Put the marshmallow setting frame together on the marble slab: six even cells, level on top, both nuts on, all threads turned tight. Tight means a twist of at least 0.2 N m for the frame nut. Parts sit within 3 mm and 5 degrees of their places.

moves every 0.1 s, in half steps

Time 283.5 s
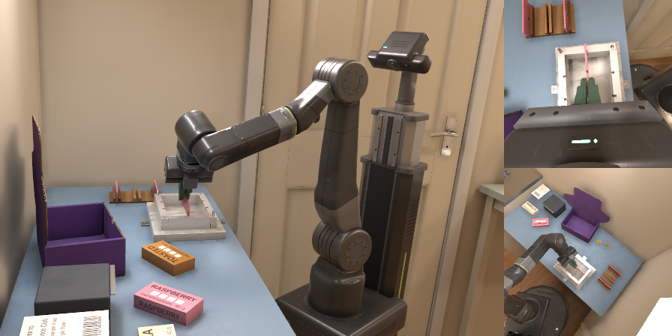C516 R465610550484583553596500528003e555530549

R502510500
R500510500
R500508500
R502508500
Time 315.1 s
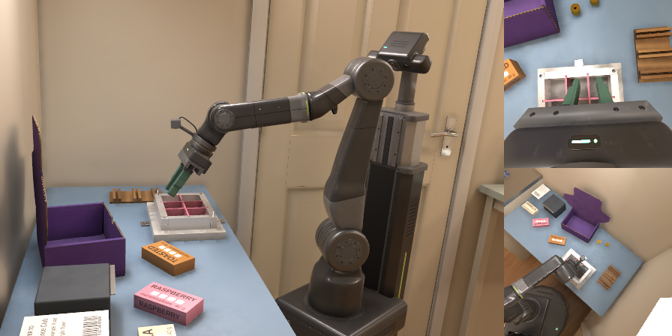C516 R455607552449585484470501595041e573528558

R451476490504488487500
R427492486507482481500
R411500484510480477500
R404502480512478476500
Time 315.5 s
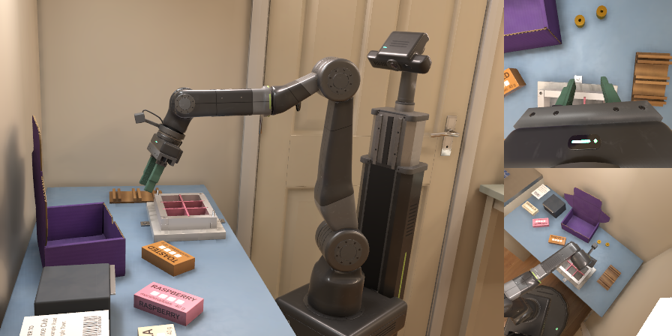C516 R438605549465592483458500591048e553530555

R404502480512476478500
R404502482512476478500
R403502484514478478500
R401504484516478478500
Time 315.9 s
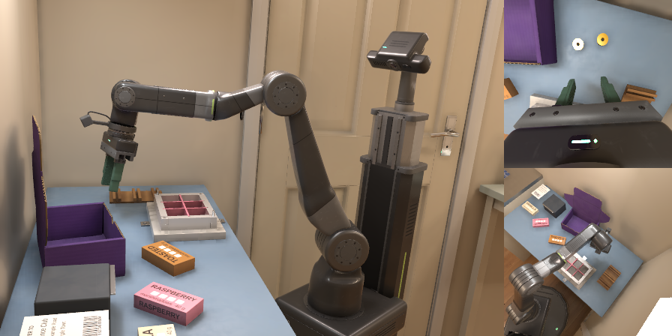C516 R416606545485598489442501582048e522540550

R403504484517476481500
R413510486515478482500
R429516488512484486500
R450514494510490491500
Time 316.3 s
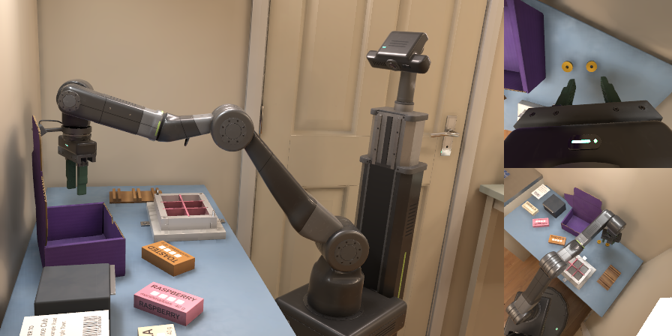C516 R398609543499600498431501572048e493561544

R472508495507492495500
R490500498
R498500500
hold
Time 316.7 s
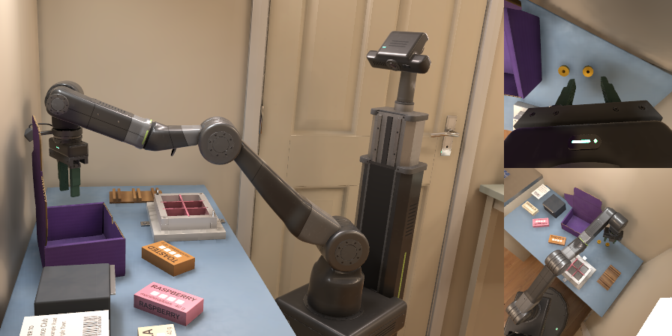C516 R396610542501600500429501571048e486569542

hold
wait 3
R506496499
hold
hold
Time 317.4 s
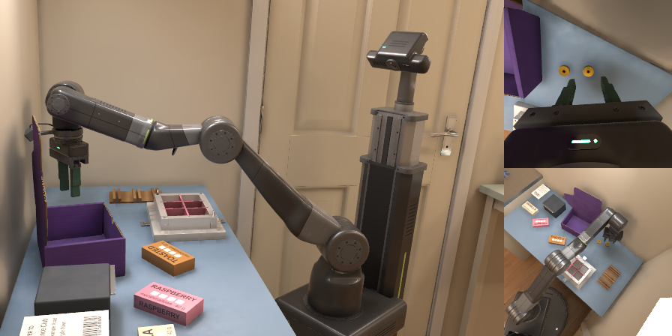C516 R396609542501600500429500571048e487569542

R502498500
hold
hold
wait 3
R504512501
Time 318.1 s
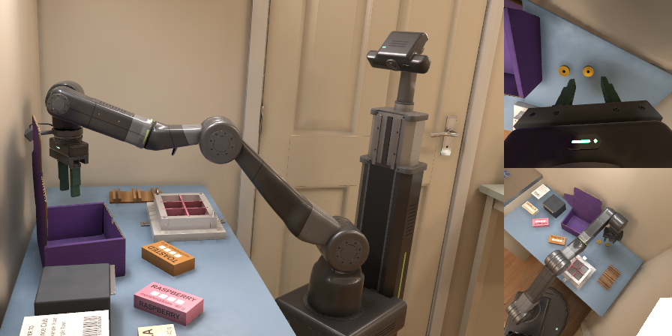C516 R396610542501600500429500571048e487569542

R502526500
R502540500
R502550500500500502500
R504548501
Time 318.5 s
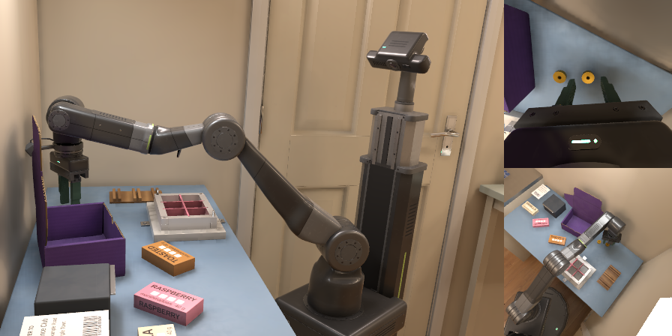C516 R396620542500600500429500571048e488567543

R504540501
R502526500
R502514500
R502506500
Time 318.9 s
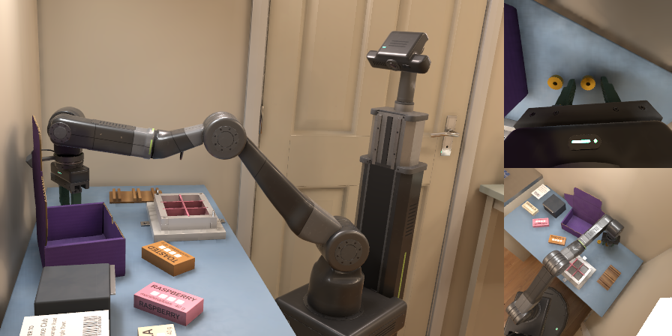C516 R396625543500600500429500571048e489566543

hold
hold
R502498500500500500460
R502498500500500500460
R502498500500500500460
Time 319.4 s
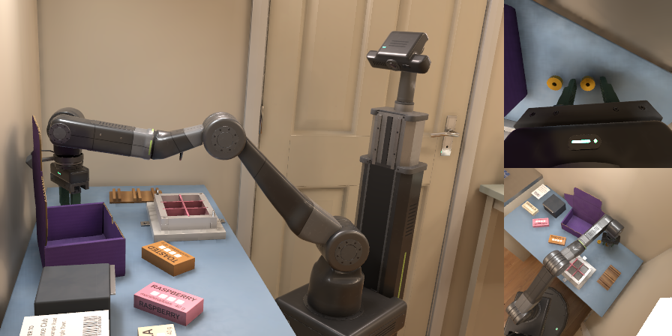C516 R396626543500600500429500571034e488566543

R504498499500500500460
R504498499500500500475
hold
R502498500
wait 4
R502484500
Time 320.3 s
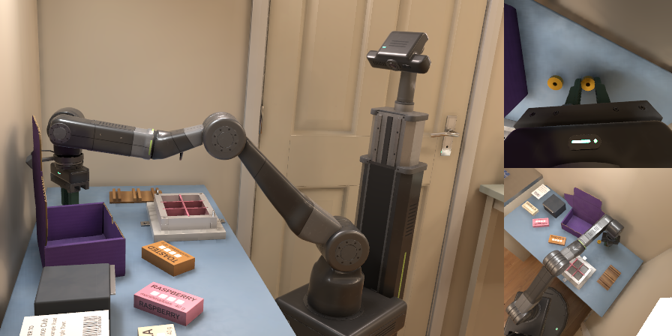C516 R396625542501600500429500571024e489566543

R502468500
R506444501
R512426504
R529422511500496500500
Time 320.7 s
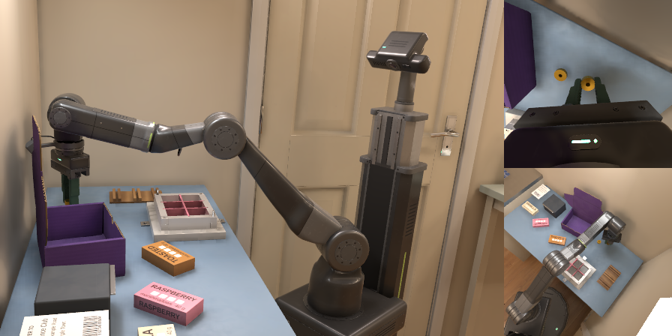C516 R396617543500600500429500571024e489566543

R549430520500490500500
R572452532500484500500
R591476539500482500500
R600490543500480500500
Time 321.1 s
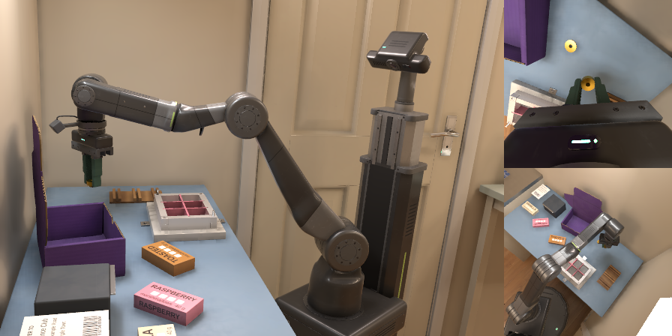C516 R411605549500600500422500563024e504551547

R602494543500480500500
R602498543500480500500
R602502543500480500500
R593508539500480498500
